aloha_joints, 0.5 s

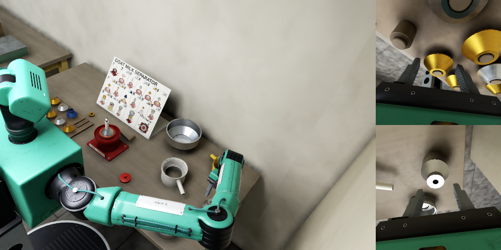R joints 108 66 -122 92 -77 89 -159, 529 -487 109, -27 -1 -96, 3 -100 1, 58. L joints 83 96 -107 113 104 -80 58, 315 496 24, -30 -31 -90, 72 -69 0, 71. Torso joints 571. Base. Camera -201 -720 1171, 63 38 -67, 62 -77 15
[1.454, 1.682, -1.870, 1.975, 1.814, -1.398, 1.011, 0.64, 1.891, 1.144, -2.128, 1.602, -1.350, 1.559, -2.775, 0.53, 0.571, 0.000, 0.000, 0.000]

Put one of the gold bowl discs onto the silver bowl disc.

[1.452, 1.687, -1.870, 1.981, 1.806, -1.391, 1.013, 0.48, 1.891, 1.144, -2.128, 1.602, -1.350, 1.559, -2.775, 0.53, 0.571, 0.000, 0.000, 0.000]
